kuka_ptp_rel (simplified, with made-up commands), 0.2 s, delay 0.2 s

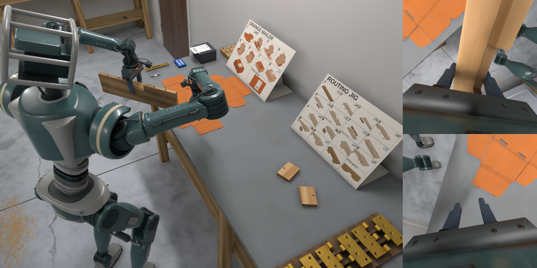R joints 112 53 -123 100 -80 74 128, 469 -293 147, 0 -1 -100, 100 6 0, 40. L joints 111 19 -115 89 -69 73 157, 481 62 180, 0 0 -100, -100 -7 0, 58. Torso joints 415. Base. Camera -465 -803 1064, 63 34 -70, 46 -89 -2

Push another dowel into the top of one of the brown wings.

R: PTP_REL {A1 -0.05, A2 -0.10, A3 0.01, A4 -0.12, A5 0.04, A6 0.00, A7 -0.03}
L: PTP_REL {A1 -0.06, A2 0.00, A3 -0.01, A4 -0.11, A5 0.01, A6 0.01, A7 -0.10}
L: GRIP(17.9)
SET_base({forward 8.1, left 0.9, turn_left 0.63})
